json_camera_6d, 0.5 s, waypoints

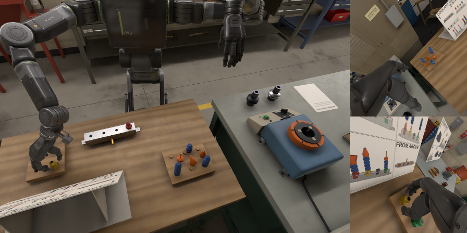R -495 187 772, -5 62 78, -66 57 -50, 38, tips 15 21 124, 24 73 126, 7 74 126, -10 40 66, -22 39 60. L 186 -240 738, -6 62 78, -7 -79 62, 96, tips 15 12 123, 21 -106 124, 4 -106 125, -13 -107 122, -28 -104 102. Base. Camera 1640, 6 -62 -78
{"right": {"position": [-0.495, 0.187, 0.772], "rotation": [0.751, 0.539, -0.383, -0.659, 0.566, -0.495], "gripper": 0.038, "thumb": [0.015, 0.021, 0.124], "index": [0.024, 0.073, 0.126], "middle": [0.007, 0.074, 0.126], "ring": [-0.010, 0.040, 0.066], "little": [-0.022, 0.039, 0.060]}, "left": {"position": [0.186, -0.240, 0.738], "rotation": [-0.996, 0.017, -0.086, -0.067, -0.785, 0.616], "gripper": 0.096, "thumb": [0.015, 0.012, 0.123], "index": [0.021, -0.106, 0.124], "middle": [0.004, -0.106, 0.125], "ring": [-0.013, -0.107, 0.122], "little": [-0.028, -0.104, 0.102]}, "base": [0.000, 0.000, 0.000]}

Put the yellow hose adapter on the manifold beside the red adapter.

{"right": {"position": [-0.496, 0.194, 0.780], "rotation": [0.750, 0.539, -0.384, -0.660, 0.565, -0.496], "gripper": 0.038, "thumb": [0.015, 0.021, 0.124], "index": [0.024, 0.074, 0.126], "middle": [0.007, 0.074, 0.126], "ring": [-0.010, 0.040, 0.065], "little": [-0.021, 0.039, 0.060]}, "left": {"position": [0.186, -0.240, 0.738], "rotation": [-0.996, 0.017, -0.087, -0.067, -0.785, 0.616], "gripper": 0.096, "thumb": [0.015, 0.012, 0.123], "index": [0.021, -0.106, 0.124], "middle": [0.004, -0.106, 0.125], "ring": [-0.013, -0.107, 0.122], "little": [-0.028, -0.104, 0.102]}, "base": [0.000, 0.000, 0.000]}
